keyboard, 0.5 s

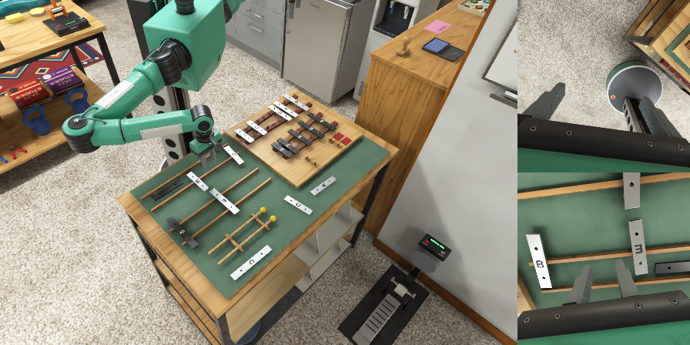R -190 964 890, 0 100 0, -67 0 -74, 34. L 170 743 1654, 0 100 0, -33 0 -94, 110. Base. Camera 1054, 0 76 65, 100 0 0

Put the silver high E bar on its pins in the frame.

R> a36 f12 s40 q1
